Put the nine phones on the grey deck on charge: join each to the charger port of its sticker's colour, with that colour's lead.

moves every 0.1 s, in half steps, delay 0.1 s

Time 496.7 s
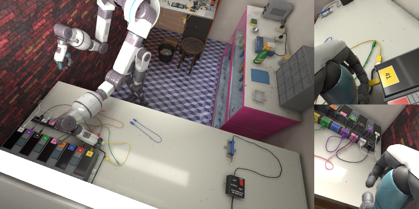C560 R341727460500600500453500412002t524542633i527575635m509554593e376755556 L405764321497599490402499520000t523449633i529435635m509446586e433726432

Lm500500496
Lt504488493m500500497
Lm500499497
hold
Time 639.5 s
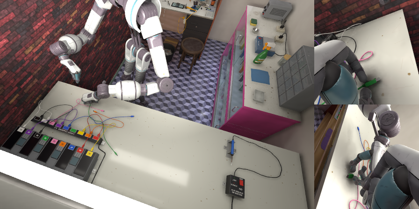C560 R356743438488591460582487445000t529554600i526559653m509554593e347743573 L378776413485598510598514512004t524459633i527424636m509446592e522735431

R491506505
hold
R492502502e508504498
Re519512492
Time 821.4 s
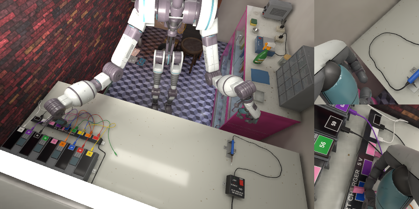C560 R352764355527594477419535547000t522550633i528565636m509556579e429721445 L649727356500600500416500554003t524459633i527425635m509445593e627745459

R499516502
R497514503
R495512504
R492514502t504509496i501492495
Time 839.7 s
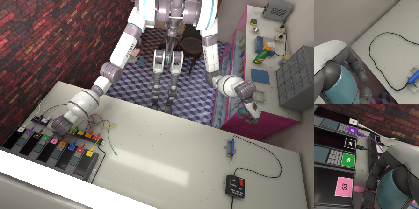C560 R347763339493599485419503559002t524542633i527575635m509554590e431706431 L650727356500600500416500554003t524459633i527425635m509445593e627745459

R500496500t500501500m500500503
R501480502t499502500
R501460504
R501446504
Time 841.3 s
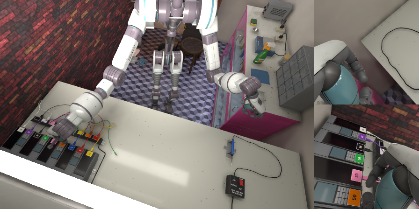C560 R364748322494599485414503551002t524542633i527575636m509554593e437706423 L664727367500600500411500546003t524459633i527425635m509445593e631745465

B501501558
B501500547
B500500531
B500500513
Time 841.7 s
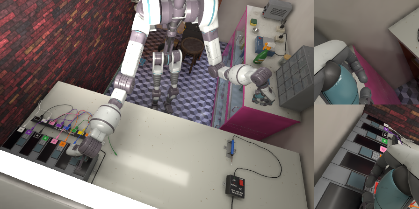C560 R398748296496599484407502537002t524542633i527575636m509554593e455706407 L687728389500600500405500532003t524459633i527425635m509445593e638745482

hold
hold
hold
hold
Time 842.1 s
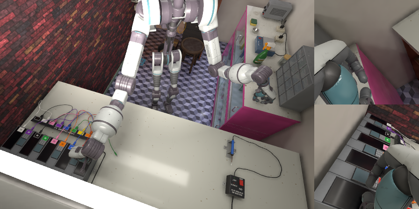C560 R400748295497599484407502536002t524542633i527575636m509554593e457706405 L688727390500600500405500531003t524459633i527425635m509445593e639745484

R505498503
R518498511500494500500t500498500i499502500
R534500523502484499500
R558500541502468501500t500498500
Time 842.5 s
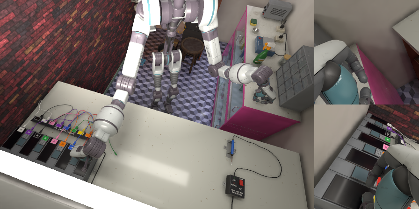C560 R404748297498599484405503530004t524540633i526576636m509554593e458712409 L688728390500600500405500531003t524459633i527425635m509445593e639745484

R577498552502450501500
R592508562504432501500
R595520563506422500500
R581546553507424502500e476580606
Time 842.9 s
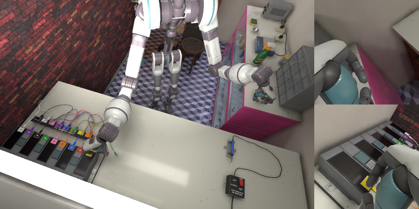C560 R420749308502599486400501492005t524539633i526577636m509554593e459729424 L688728390500600500405500531003t524459633i527425635m509445593e639745484

R562564540504434501500e470560593
R542570527504450499500
R526562517502466499500
R518548511500480500500
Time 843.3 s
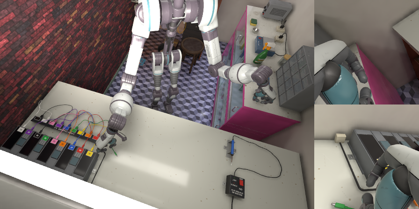C560 R432761316505599491413500451005t524539633i526577636m509554593e455743443 L688727390500600500405500531003t524459633i527425635m509445593e639746484

R513538509499490498500
R506520505
hold
hold
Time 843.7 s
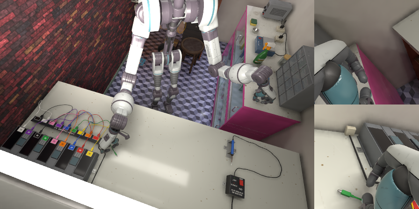C560 R434768318506599491416500445005t524539633i526577636m509554593e454746449 L688727390500600500405500531003t524459633i527425635m509445593e639745484

hold
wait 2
R508510491
R516520483
R521528479
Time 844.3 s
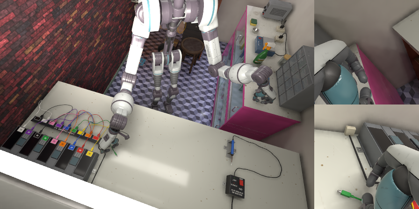C560 R435769317506599491416501445005t524539633i526577636m509554593e454746448 L688727390500600500405500531003t524459633i527425635m509445593e639746484

R523532478500502500500
R518534484
R510530491
R503520495
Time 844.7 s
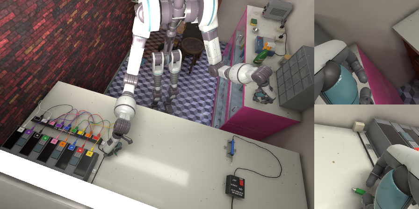C560 R439775313506599492416501446005t524539633i526577636m509554593e458746446 L688728390500600500405500531003t524459633i527425635m509445593e639746484

R501514498
R500508500
Ri500501500
hold
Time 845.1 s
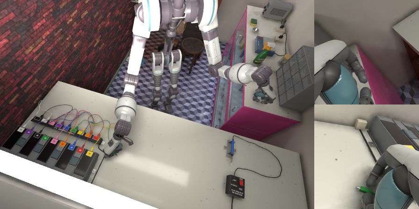C560 R439778312506599491416501446005t524539633i526576635m509554593e459746446 L688727390500600500405500531003t524459633i527425635m509445593e639745484

Ri500501500
Rt500502500i500499500
Rt500505501i500496501
hold
Ri500496501
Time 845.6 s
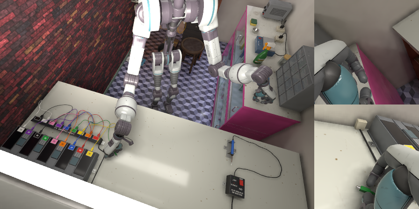C560 R440778312506599491416500446003t524542633i527576635m509554593e459746446 L688728390500600500405500531003t524459633i527425635m509445593e639746484

Rt500503500i500495500
Rt500503500i501495500
Rt500498500i500499500
Rt501502498i501497498m500500499
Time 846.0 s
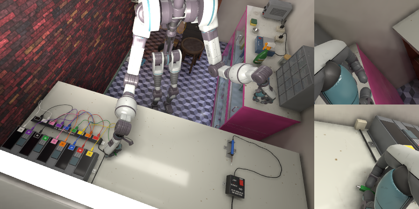C560 R439778312506599491416500446000t524545633i527571636m509554593e459746446 L688728390500600500405500531003t524459633i527425635m509445593e639746484

Rt501507496i501493496m500499496
Rt502511495i502490495
Rt501510496m500500496
R502502499m500500496
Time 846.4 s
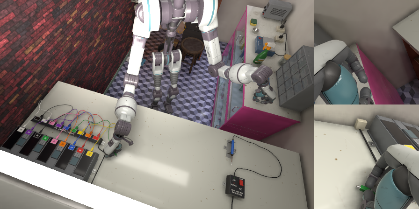C560 R439778312506599491416500446000t524546632i527570634m509553589e459746446 L688727390500600500405500531003t524459633i527425635m509445593e639746484

R502500499m500500496
R502494499m500500496
R500486500t502510496i502489495m500500496
R500468500
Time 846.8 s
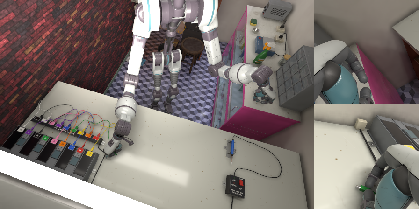C560 R440778312506599491416501446000t524546632i528570635m509554585e459746446 L688727390500600500405500531003t524459633i527425635m509445593e639746484

R500456500m500500496
R500468500
hold
Rt501511495m500502499
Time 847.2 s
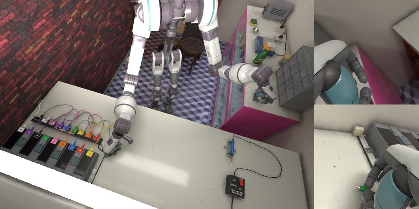C560 R440771312506599491416500446000t525546633i529570635m509554580e459745444 L688727390500600500405500531003t524459633i527425635m509445593e639745484

hold
hold
hold
R499500502
hold
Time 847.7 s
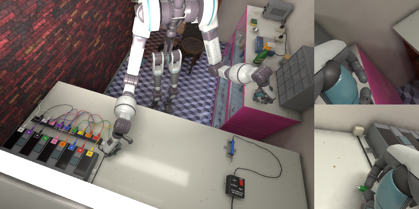C560 R440771312506599491416501446000t524546633i529570636m509556579e459745444 L688727390500600500405500531003t524459633i527425635m509445593e639745484

hold
hold
hold
R492484515e484500509
R480464531
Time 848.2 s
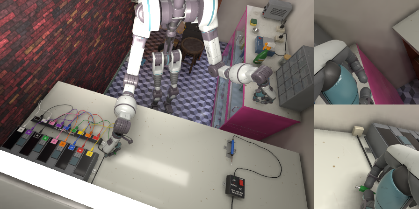C560 R439771313506599492416501446000t524546633i529570636m509556579e458745444 L688727390500600500405500531003t524459633i527425635m509445593e639746484

R463444549
R452436563
R439436569
R429442570
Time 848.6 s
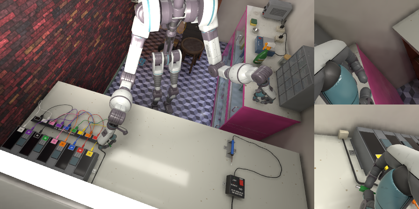C560 R431758324506599491416500446000t524546633i529570636m509556579e452746450 L688727390500600500405500531003t524459633i527425635m509445593e639745484

R420454568502504499500
R413462564502508499500
R406472560502516499500e455494531
R401480558502524501500
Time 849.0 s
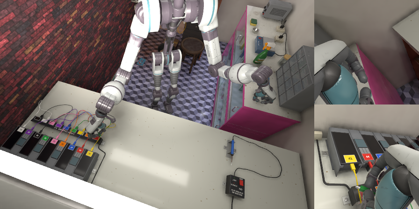C560 R413749338506599491414501450000t524546633i529570636m509556579e442747459 L688727390500600500405500531003t524459633i527425635m509445593e639745484

R399486552502530501500
R398490548502536501500t503510495
R394494543501540502500
R392498537501542502500e477484492
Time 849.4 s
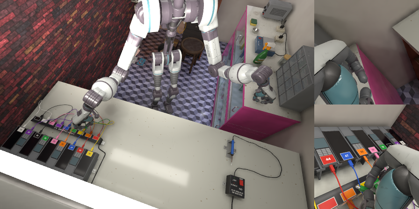C560 R391746349504599490404501471000t525546633i529570636m509556579e436745463 L688727390500600500405500531003t524459633i527425635m509445593e639745484

R388500530501544502500e474478483
R387502526501544502500e475474474
R387510522502544501500e476472470
R386512516501544502500e472466465
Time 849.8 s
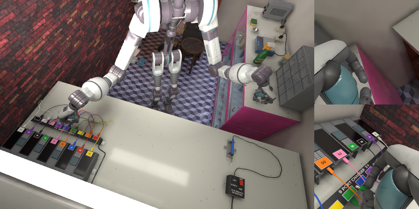C560 R367747356501599490400501503000t525546633i529570636m509556579e431741460 L688727390500600500405500531003t524459633i527425635m509445593e639745484

R387518514501542502500
R390526511501538502500
R405546496501532502500
R424560477501526502500
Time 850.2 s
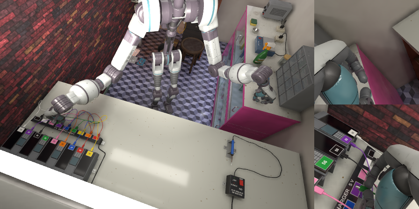C560 R341753358498600491406502534000t525546633i529570636m509556579e424731449 L688727390500600500405500531003t524459633i527425635m509445593e639745484

R447556458501518502500
R467538445499512504500
R480522450
R488512462
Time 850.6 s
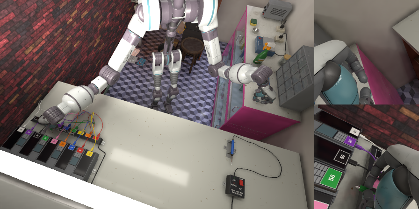C560 R333762349497600491410501543000t525546633i529570636m509556579e423723440 L688727390500600500405500531003t524459633i527425635m509445593e639745484

R494506479
hold
R500500500500500500500
hold
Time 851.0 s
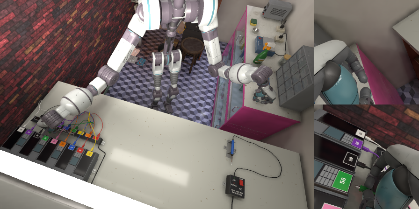C560 R332763346496600491410500543000t525546633i529570636m509556579e422719435 L688727390500600500405500531003t524459633i527425635m509445593e639745484

hold
hold
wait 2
R498504494506502498500
R495504489511502496500
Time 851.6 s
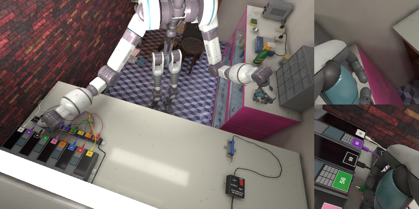C560 R332763346497600492410500543000t525546633i529570636m509556579e422719435 L688727390500600500405500531003t524459633i527425635m509445593e639745484

R495500489
R496500495504500499500
R499502498
hold
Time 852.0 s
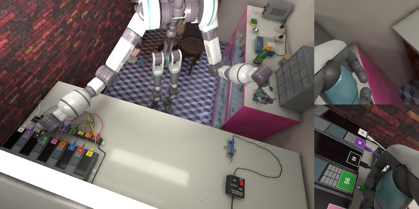C560 R331763344498600497410500544000t525546633i529570636m509556579e421713430 L688728390500600500405500531003t524459633i527425635m509445593e639745484

hold
hold
hold
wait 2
R500500500498500501500
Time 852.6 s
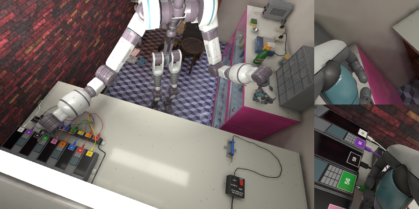C560 R331763344498600497410500544000t525546633i529570636m509556579e421713430 L688727390500600500405500531003t524459633i527425635m509445593e639745484

R501500502492496502500
R501502502487494504500
R500502500490496503500
R499498496
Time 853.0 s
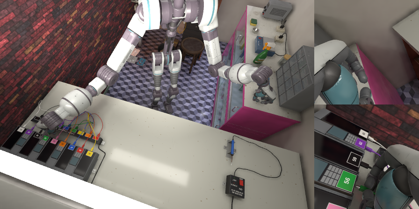C560 R331764344497600491409501541000t525546633i529570636m509556579e422717433 L688728390500600500405500531003t524459633i527425635m509445593e639745484

R498498494i501489493m500500499
R498502494
hold
hold
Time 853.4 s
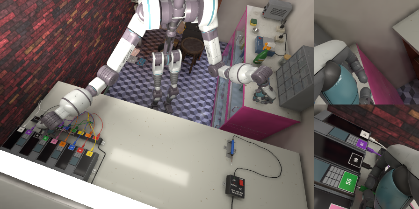C560 R331764343496599491409501541000t525546633i528570635m509556578e422717433 L688728390500600500405500531003t524459633i527425635m509445593e639745484

hold
hold
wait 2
R499500496498496501500
R498500492496494501500t504516492i503484490m500500501
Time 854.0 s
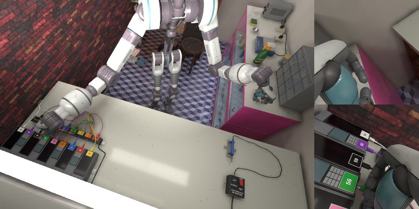C560 R331763343496599490409501541000t525546633i528570635m509556578e422717433 L688727390500600500405500531003t524459633i527425635m509445593e639745484

R497502490t504521489i504480486
R498502488i504479486
R498502486t505522488
R497502484i504478485
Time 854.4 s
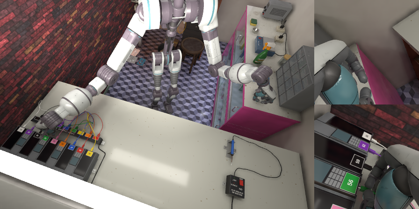C560 R330763342496599489408501539000t524546633i528570636m509556579e422717434 L688727391500600500405500531003t524459633i527425635m509445593e639745484

hold
hold
hold
hold
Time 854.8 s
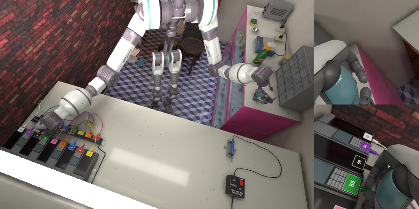C560 R330763341496599488408501539000t523547633i528570636m509556579e422716433 L688727391500600500405500531003t524459633i527425635m509445593e639745484

R499502490
R498502488
R500502485
R500502485
hold
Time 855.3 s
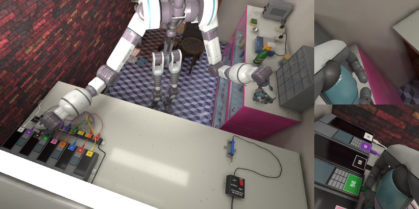C560 R330763340496599488408501539000t523547633i528570636m509556579e422715432 L688727391500600500405500531003t524459633i527425635m509445593e639745484

hold
R501502496
R500500500t506516492i503482489
R500502500t502506498i501493497
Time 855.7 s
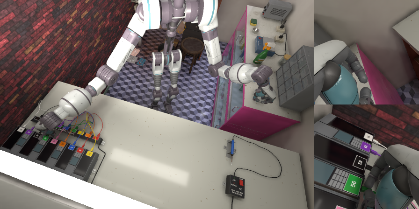C560 R330763340496599488408501539000t523547633i528570636m509556579e422715432 L688727391500600500405500530003t524459633i527425635m509445593e639745484

Rt499500500i501500500
R502502499t500499500i501501500
Ri500501500
Rt500499499i499501499
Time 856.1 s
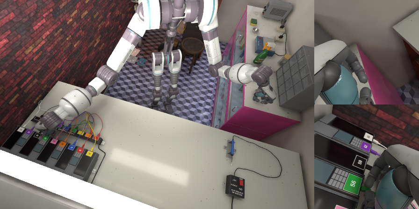C560 R330763341496599488408501539000t523546633i528572637m509556579e422716432 L688727390500600500405500530003t524459633i527425635m509445593e639745484

Rt500497499i499503499
Rt501493500i499506499m500499504
Rm500499508
R500498500t501497501i499502500m500498509
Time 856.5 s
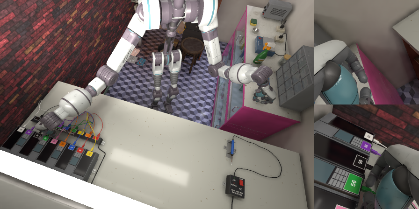C560 R330764341496599489408501539005t523540633i527577635m509555583e422716432 L688728390500600500405500531003t524459633i527425635m509445593e639745484

R501496502m500500507
R504478507m500500506
R510456520
R522440550
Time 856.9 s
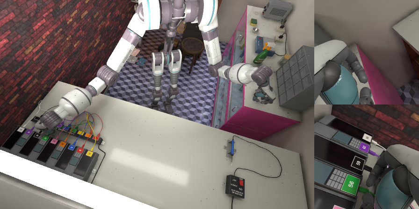C560 R330760342496599489408501539006t524539633i526577635m509554591e422717433 L688728390500600500405500531003t524459633i527425635m509445593e639745484

R537438581t501499500i500502500e499562571
R548442602t500495500i499505500
R552446614t500491501i499508500
R553448618t500489501i499510500
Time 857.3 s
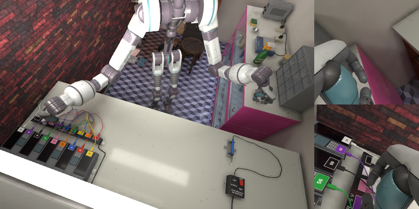C560 R340746363495599487408501539013t524535634i526582635m509554592e423732452 L688727390500600500405500531003t524459633i527425635m509445593e639746484

R555450617t500489501i499510500
R553454611t500492501i499508501
R546458601e504530568
R539466586e511524549
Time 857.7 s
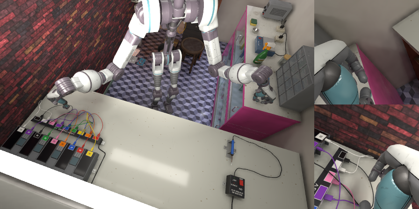C560 R350735387495599487408500539029t524524635i524593636m509554592e426742468 L688728390500600500405500531003t524459633i527425635m509445593e639746484

R530470572e532524517
R525480553e544522493
R517486535e540518486
R510494518e524510489
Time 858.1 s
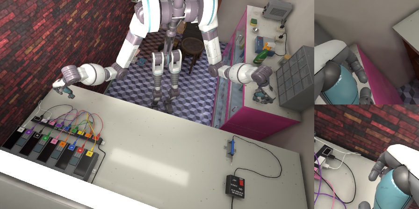C560 R355730398496599487408501539030t524523635i524593636m509554592e432746470 L688727390500600500405500531003t524459633i527425635m509445593e639745484

R502500506502500499500
R498500501
hold
hold
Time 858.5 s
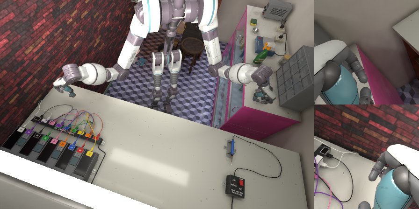C560 R356730400496599488408501539030t524523635i524593636m509554592e435747469 L688727390500600500405500531003t524459633i527425635m509445593e639745484

B498496500
B494489500
B489482500
B485476500
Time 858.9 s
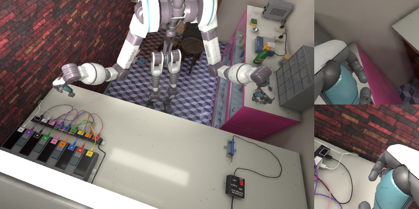C560 R354729400496599488408500539030t524523635i524593636m509554592e432747469 L686728391499600500405499530003t524459633i527425635m509445593e637745484

B482471500
B481468500
B481467500
B481468501
